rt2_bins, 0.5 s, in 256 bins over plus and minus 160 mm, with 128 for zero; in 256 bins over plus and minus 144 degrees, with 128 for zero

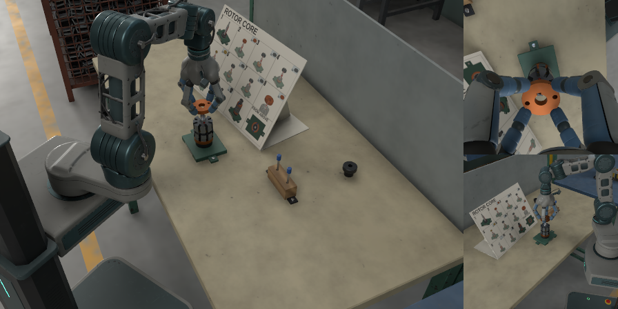R 426 -130 160, 0 0 -100, -1 100 0, 50, tips 0 -34 156, 35 0 157, 0 35 157, -34 0 157. Base. Camera -470 -881 1024, 60 43 -67, 58 -81 0

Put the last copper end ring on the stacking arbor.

0 128 128 103 129 128 128 199 128 128 128 128 128 128 128 128 128 128 128 128 128 128 128
